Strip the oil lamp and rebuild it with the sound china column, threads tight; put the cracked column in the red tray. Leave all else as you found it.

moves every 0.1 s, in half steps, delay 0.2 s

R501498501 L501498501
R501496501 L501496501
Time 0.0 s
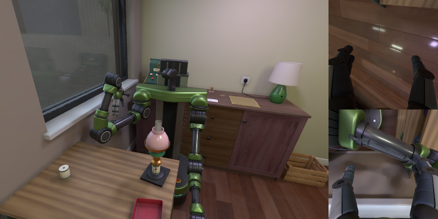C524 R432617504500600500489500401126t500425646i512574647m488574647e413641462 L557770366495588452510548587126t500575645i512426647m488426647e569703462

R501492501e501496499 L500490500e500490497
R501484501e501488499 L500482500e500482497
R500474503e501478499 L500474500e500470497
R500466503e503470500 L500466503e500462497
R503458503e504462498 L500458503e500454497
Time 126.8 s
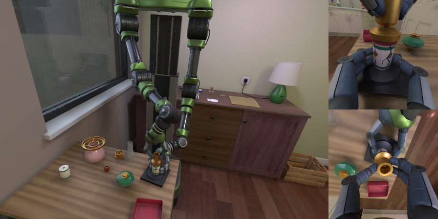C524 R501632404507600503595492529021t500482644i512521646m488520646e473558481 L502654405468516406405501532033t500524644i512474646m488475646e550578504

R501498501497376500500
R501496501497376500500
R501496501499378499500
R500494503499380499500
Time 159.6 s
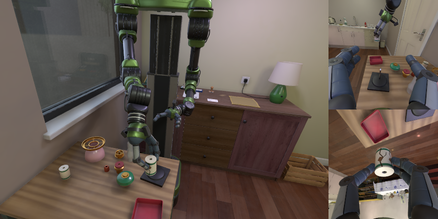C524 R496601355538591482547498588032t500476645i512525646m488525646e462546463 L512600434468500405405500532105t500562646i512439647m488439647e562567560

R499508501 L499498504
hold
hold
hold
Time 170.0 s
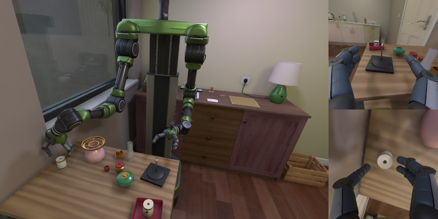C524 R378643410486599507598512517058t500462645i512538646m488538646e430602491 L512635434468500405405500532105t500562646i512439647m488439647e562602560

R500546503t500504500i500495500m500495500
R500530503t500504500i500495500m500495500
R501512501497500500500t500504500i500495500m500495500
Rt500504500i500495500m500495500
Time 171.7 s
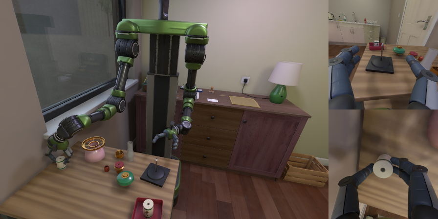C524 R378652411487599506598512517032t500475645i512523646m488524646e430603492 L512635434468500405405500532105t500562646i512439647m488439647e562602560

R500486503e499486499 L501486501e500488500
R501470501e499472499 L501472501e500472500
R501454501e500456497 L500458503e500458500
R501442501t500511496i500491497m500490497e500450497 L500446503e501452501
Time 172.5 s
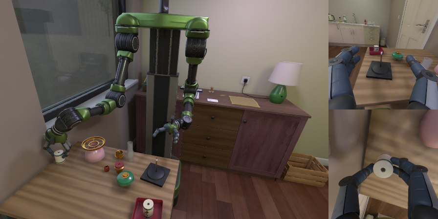C524 R378640411486599506598512517031t500475645i512523646m488524647e430595492 L512623434468500405405500532105t500562646i512439647m488439647e562593560

R500450503e499450499 L501452501e499452499
R500448503e499450499 L501448501e500452500
R501450501e500450497 L501450501e500452500
R501450501e500450497 L501452501e500452500
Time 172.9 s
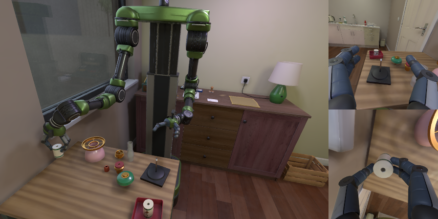C524 R377631411487599506598512517031t500475645i512523646m488524647e430585492 L512614434468500405405500532105t500562646i512439647m488439647e562584560

R501450501e500450497 L500452503e501452499
R501448501e499450499 L501450501e500452500
R501454501e500450500 L501454501e500452497
R501464501e500454500 L501466501e498456496
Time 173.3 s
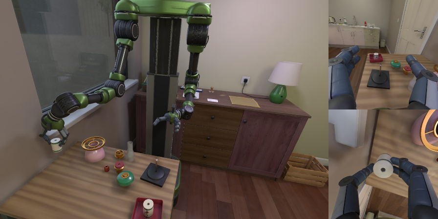C524 R377622411487599506598512517031t500475645i512523646m488524647e430576492 L512605434468500405405500532105t500562646i512439647m488439647e562575560

hold
L500494503
hold
hold
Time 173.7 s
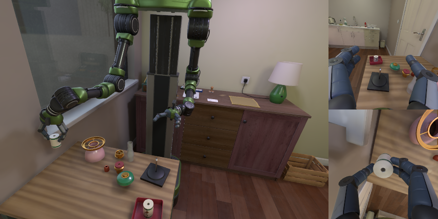C524 R378617411487599506598512517031t500475645i512523646m488524647e430568492 L512600434468500405405500532105t500562646i512439647m488439647e561567560

hold
R506468503500498500500 L503520503
R517444502500496500500 L503542503
R551440500500488500500 L503568503
R586456497500480500500 L501580501
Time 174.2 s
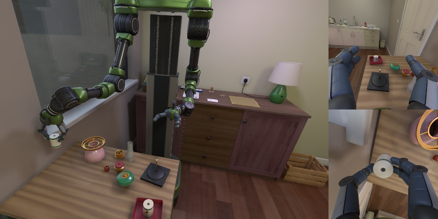C524 R378614411486599506598512517031t500475645i512523646m488524647e431569492 L512602434468500405405500532105t500562646i512439647m488439647e561568559

R612478496501474499500 L503588503
R622492497501470499500 L504590501
R624502497501470499500 L503588503
R624504497500470500500 L501584501
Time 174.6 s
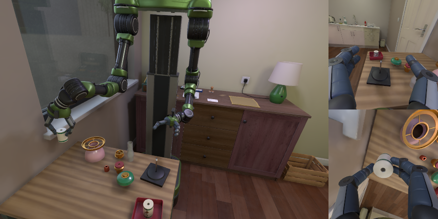C524 R390608410486599505595512527031t500475645i512523646m488524647e435570495 L512615434468500405405500532105t500562646i512439647m488439647e560570554

R623506495500470500500 L500572503
R623504495500470497500 L501556501
R623504495500470497500 L501534501
R623504495500470497500
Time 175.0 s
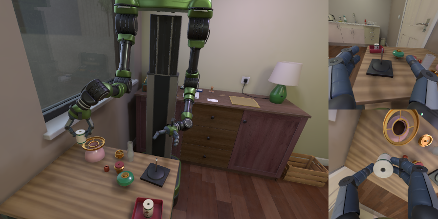C524 R413608409485599502588512545031t500475645i512523646m488524647e442573500 L512631434468500405405500532105t500562646i512439647m488439647e558574545

R623504495501470499500
R623504495501470499500
R623504495500470497500
R623504495500470497500
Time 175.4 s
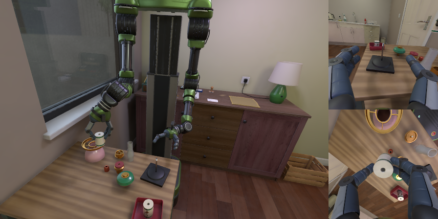C524 R439610408486599500577511563031t500475645i512523646m488524647e449574503 L513635434468500405405500532105t500562646i512439647m488439647e558575542

R622506497500470497500
R622504497501472499500
R623504495499472499500
R623504495499470499500
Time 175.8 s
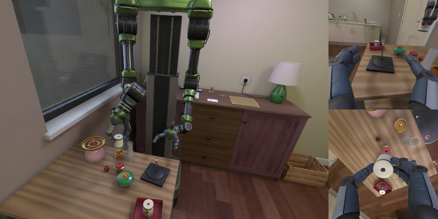C524 R461611407487599498563510577031t500475645i512523646m488524647e454573502 L513635434468500405405500532105t500562646i512439647m488439647e558575542

R622504497500470497500
R620506496501470499500
R616516497501472499500
R605530498500474497500
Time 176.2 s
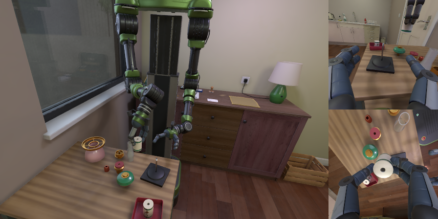C524 R484612405488599495548510587031t500475645i512523646m488524647e461571499 L513635434468500405405500532105t500562646i512439647m488439647e558575542

R574546499500482497500
R541556499499490499500
R513542501499496499500
hold
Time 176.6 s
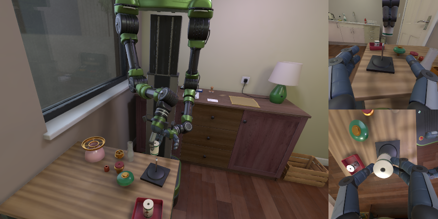C524 R501619404489599494535510593031t500475645i512523646m488524647e467569497 L513635434468500405405500532105t500562646i512439647m488439647e558575542

R499502501
hold
hold
hold
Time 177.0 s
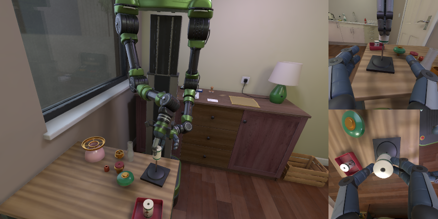C524 R502623404489599493534510593031t500475645i512523646m488524647e467569497 L513635434468500405405500532105t500562646i512439647m488439647e558575542

R499498501
R499500501
R497504503
R497508503
R497510503
R499510501
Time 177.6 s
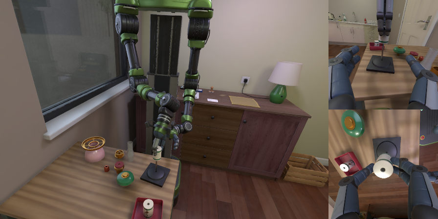C524 R502623404489599493534510593031t500475645i512523646m488524647e467569497 L513635434468500405405500532105t500562646i512439647m488439647e558575542

R499508501
R499506501
R499504501
hold
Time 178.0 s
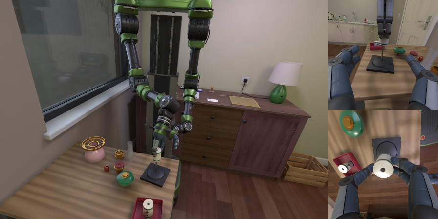C524 R502626404489599493534510593031t500475645i512523646m488524647e467569497 L513635434468500405405500532105t500562646i512439647m488439647e558575542

hold
hold
R500520503
R500544503
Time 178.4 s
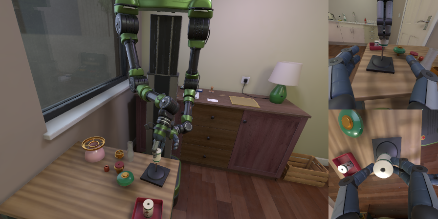C524 R502626404489599493534510593031t500475645i512523646m488524647e467569497 L513635434468500405405500532105t500562646i512439647m488439647e558575542

R500562503
R499564501
R499562501
R497558503
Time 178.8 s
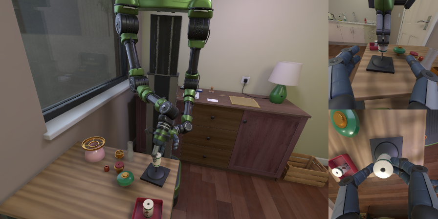C524 R502636404489599494534510593031t500475645i512523646m488524647e468568496 L513635434468500405405500532105t500562646i512439647m488439647e558575542

R499544504
R500530503
hold
R499504501
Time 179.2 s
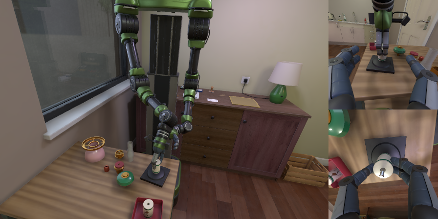C524 R502645404489599493534510593031t500475645i512523646m488524647e469567494 L513635434468500405405500532105t500562646i512439647m488439647e558575542

hold
hold
hold
Rt500508498i500492498m500491497
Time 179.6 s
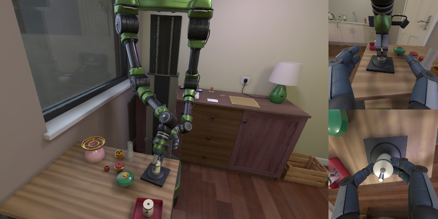C524 R502646404489599493534510593031t500475645i512523646m488524647e469567494 L513635434468500405405500532105t500562646i512439647m488439647e558575542

Rt500503499i500497499m500497499
Rt500499500i500501500m500501500
Rt500498500i500502500m500502500
Rt500497500i500503500m500503500
Rt500496500i500504500m500504500
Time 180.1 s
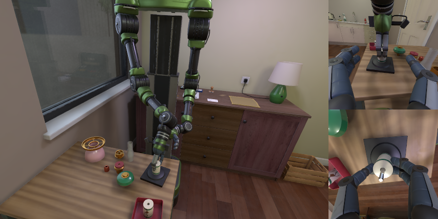C524 R502646404489599493534510593034t500473645i512525646m488525647e469567494 L513635434468500405405500532105t500562646i512439647m488439647e558575542

Rt500487500i500513500m500512500
Ri500513500m500512500
Rm500510500
hold
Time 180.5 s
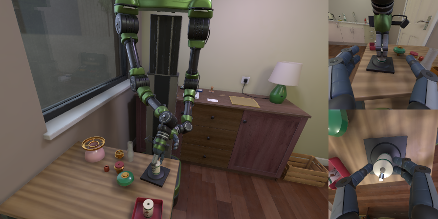C524 R502646404489599493534510593054t500463645i512535647m488535647e469567494 L513635434468500405405500532105t500562646i512439647m488439647e558575542

Rt500499501
hold
R499494501
R499472501
R499442501
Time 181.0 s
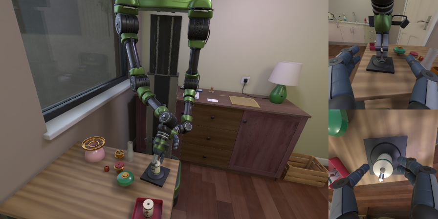C524 R502646404489599493534510593062t500459646i512539646m488539647e469567494 L513635434468500405405500532105t500562646i512439647m488439647e558575542

R499408501
R492390503501500499500
R462410506503508497500
R427448506504514496500
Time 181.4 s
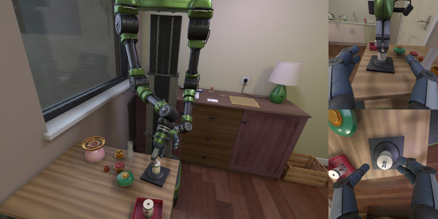C524 R502632404490599493534510593062t500460646i512539646m488539647e467569497 L513635434468500405405500532105t500562646i512439647m488439647e558575542

R400496506503522494500
R386530504504524493500
R381550506504524493500
R380554507504524493500
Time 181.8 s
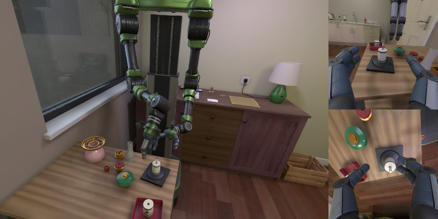C524 R489627405492600496543507590062t500460646i512539646m488539647e462571499 L513635434468500405405500532105t500562646i512439647m488439647e558575542

R381554509501524493500
R387552508501524493500
R401546508503522494500
R420538505501518496500
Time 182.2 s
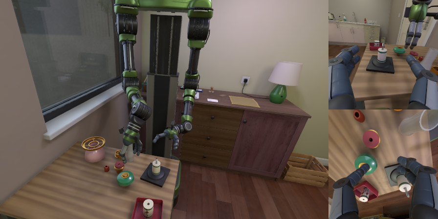C524 R465638406498600499558502581062t500460646i512539646m488539647e452574503 L513635434468500405405500532105t500562646i512439647m488439647e558575542

R451522504
R479508502500504500500
hold
R501498501
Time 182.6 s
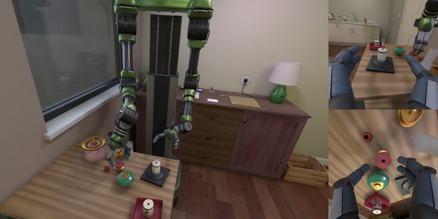C524 R454643406500600500565500576062t500460646i512539646m488539647e450574504 L513635434468500405405500532105t500562646i512439647m488439647e558575542

hold
R501502501t500504500i500496500m500496500
R500512503t500505500i500495500m500495500
R500524503i500495500m500495500
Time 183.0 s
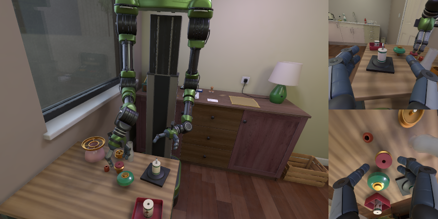C524 R454643406500600500565500576062t500460646i512539646m488539647e450574504 L513635434468500405405500532105t500562646i512439647m488439647e558575542

R500530503t500505500i500495500m500495500
R501528501t500505500i500495500m500495500
R500520503t500506500i500495500m500495500
Rt500506500i500495500m500495500
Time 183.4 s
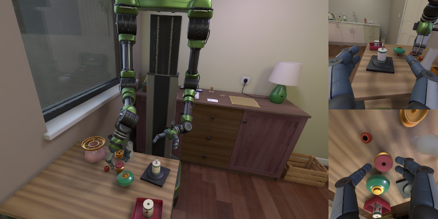C524 R454648407500600500565500576050t500466646i512533647m488533647e450574503 L513635434468500405405500532105t500562646i512439647m488439647e558575542

Rt500506500i500495500m500495500
Rt500506500i500495500m500495500
Rt500506500i500495500m500495500
Rt500502499i500499500m500499500
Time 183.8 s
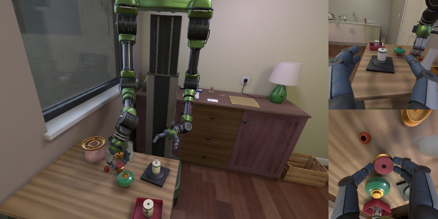C524 R454649407500600500565500576038t500473646i512528647m488528647e450574502 L513635434468500405405500532105t500562646i512439647m488439647e558575542

Rt500507498i500496499m500495499
Rt500511496i500492498m500492498
Rt500514495i500489497m500489497
R500494503t500513496
R501474501i500488497m500488497
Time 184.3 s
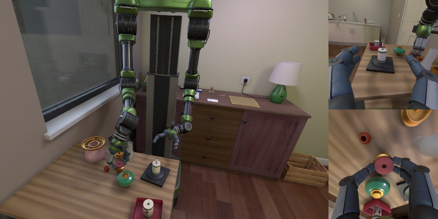C524 R454649407500600500565500576035t500475645i512527647m488527647e450574502 L513635434468500405405500532105t500562646i512439647m488439647e558575542

R510452501500498500500
R533434500500494500500
R558428499500488500500
R582436496500482500500
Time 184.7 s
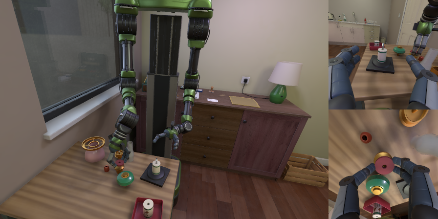C524 R455646406500600500564500576035t500475645i512527647m488527647e450574503 L513635434468500405405500532105t500562646i512439647m488439647e558575542

R599448495501480499500
R606458496501478499500
R607460495501478499500
R607462495501478499500
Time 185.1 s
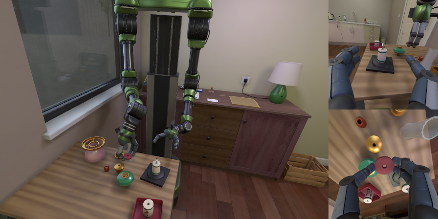C524 R468634406500600500557500582035t500475645i512527647m488527647e453573503 L513635434468500405405500532105t500562646i512439647m488439647e558575542

R606464496501478499500
R605474498500478500500
R598492497500480500500
R569520498500486500500
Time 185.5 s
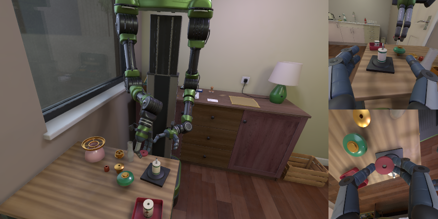C524 R490627405500600501543499590035t500475645i512527647m488527647e461570497 L513635434468500405405500532105t500562646i512439647m488439647e558575542

R538540500501492499500
R513536501
hold
R497504503499500499500
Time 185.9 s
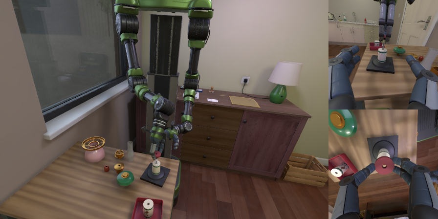C524 R502629404499600501536499593035t500475645i512527647m488527647e465568495 L513635434468500405405500532105t500562646i512439647m488439647e558575542

hold
hold
R499498501
hold
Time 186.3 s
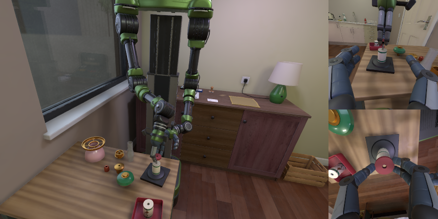C524 R502632404500600501535499594035t500475645i512527647m488527647e466568495 L513635434468500405405500532105t500562646i512439647m488439647e558575542

R497498500
R497498500
hold
hold
hold
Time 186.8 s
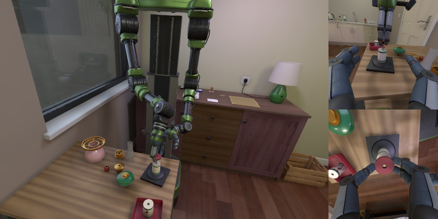C524 R502632404500600501535499594035t500475645i512527647m488527647e465568494 L513635434468500405405500532105t500562646i512439647m488439647e558575542

R499500501
R499502499
R499504499
R497506500
R499510501
R499512501
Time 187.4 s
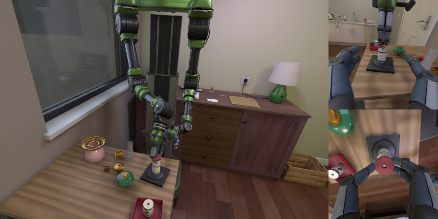C524 R502633403500600501535499594035t500475645i512527647m488527647e466568494 L513635434468500405405500532105t500562646i512439647m488439647e558575542

R499512501
R499498501
hold
hold
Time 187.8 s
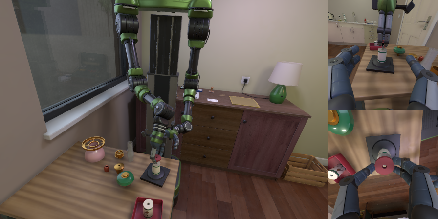C524 R502634403500600501535499594035t500475645i512527647m488527647e466568494 L513635435468500405405500532105t500562646i512439647m488439647e558575542

R499494501500500500500
Rt500511497m500487496
hold
R499496501
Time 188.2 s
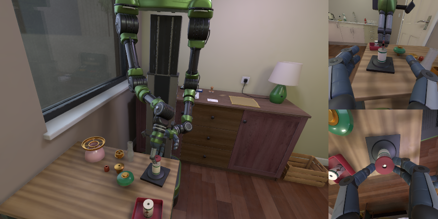C524 R502634403500600502535499594035t500475645i512527647m488527647e466568494 L513635434468500405405500532105t500562646i512439647m488439647e558575542

R499490501
R499488501
hold
hold
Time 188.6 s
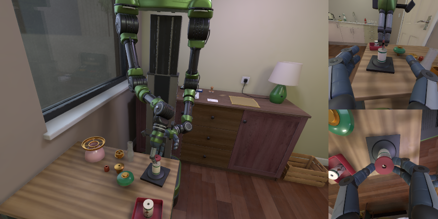C524 R502633403500600502535499594035t500475645i512527647m488526646e466568494 L513635434468500405405500532105t500562646i512439647m488439647e558575542

hold
R500498503
hold
hold
R500498503
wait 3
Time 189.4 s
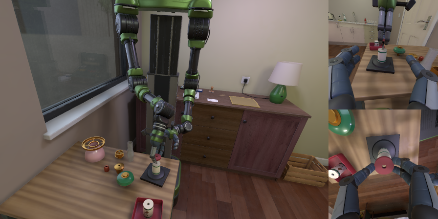C524 R502632403500600502535499594035t500474645i512527647m488526646e466568494 L513635434468500405405500532105t500562646i512439647m488439647e558575542

hold
R502500504500500503500
R502502504
R502506504500500503500
R500510503
R499512501
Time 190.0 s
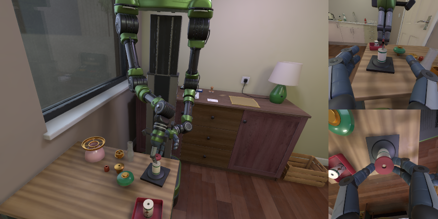C524 R502632404499600502535499594035t500474645i512527647m488526646e466568494 L513635434468500405405500532105t500562646i512439647m488439647e558575542

R499512501
R499512501
R499512501
R499512501
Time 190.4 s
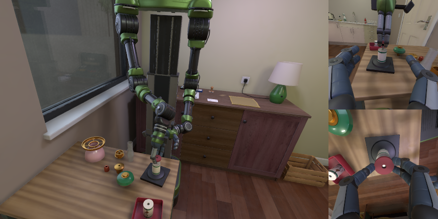C524 R502635404498600502535499594035t500474645i512526646m488526646e466567493 L513635434468500405405500532105t500562646i512439647m488439647e558575542

R499512501
R499510501
R500512503
R500512503
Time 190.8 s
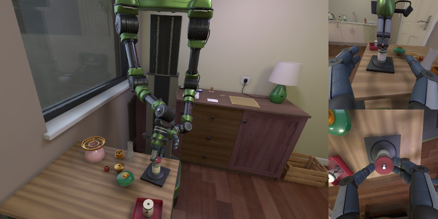C524 R502637404498600502535499594035t500474645i512526646m488526646e467567493 L513635434468500405405500532105t500562646i512439647m488439647e558575542

R500512503
R499512501
R499510501
R499506501
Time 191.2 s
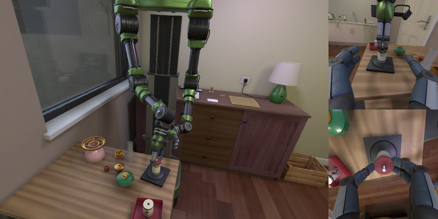C524 R502640404498600502535499594035t500474645i512526646m488526646e467567493 L513635434468500405405500532105t500562646i512439647m488439647e558575542

hold
hold
Rt500510498i500490497m500491498
Rt500504499i500496499m500496499
